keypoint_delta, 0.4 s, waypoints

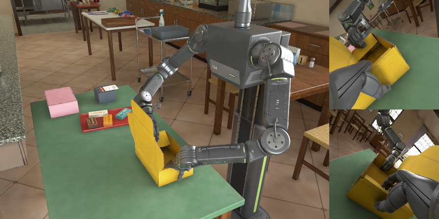R -52 729 1112, 8 97 -24, 33 -25 -91, 36, tips 12 16 105, 18 64 106, 3 66 105, -10 64 102, -23 65 92. L 51 781 899, -1 100 1, 43 1 -90, 4, tips 13 -32 103, 16 -48 104, 4 -48 104, -10 -48 101, -23 -50 91. Base. Camera 796, 0 46 89, 100 0 0

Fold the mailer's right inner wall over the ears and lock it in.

R504518478489495529486518555t501509499i500494499m500496499r500497500l500494500 L500503499498501506502501498t503471483i501518491m500505497r500502499l500500500 B500500500
